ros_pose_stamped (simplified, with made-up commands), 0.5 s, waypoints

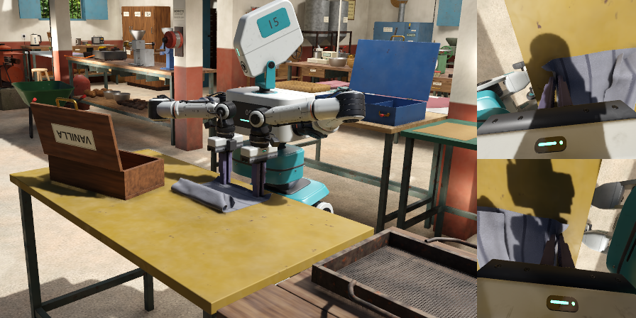R 294 15 813, 0 0 -100, -99 10 0, 9. L 307 186 813, 0 0 -100, 100 -10 0, 9. Base. Camera 1539 1243 1379, -70 -66 -27, -69 73 2
right_pose: {position: {x: 0.2935, y: 0.0150, z: 0.8133}, orientation: {x: 0.670, y: -0.742, z: -0.002, w: 0.001}}
right_gripper: {position: 0.0092}
left_pose: {position: {x: 0.3072, y: 0.1860, z: 0.8132}, orientation: {x: 0.741, y: 0.672, z: 0.001, w: 0.001}}
left_gripper: {position: 0.0093}
base: {forward: 0.0000, left: 0.0000, turn_left: 0.000}

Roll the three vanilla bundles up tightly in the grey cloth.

right_pose: {position: {x: 0.3026, y: 0.0141, z: 0.8115}, orientation: {x: 0.671, y: -0.742, z: 0.003, w: -0.004}}
right_gripper: {position: 0.0042}
left_pose: {position: {x: 0.3152, y: 0.1852, z: 0.8112}, orientation: {x: 0.742, y: 0.671, z: 0.005, w: 0.005}}
left_gripper: {position: 0.0043}
base: {forward: 0.0000, left: 0.0000, turn_left: 0.001}
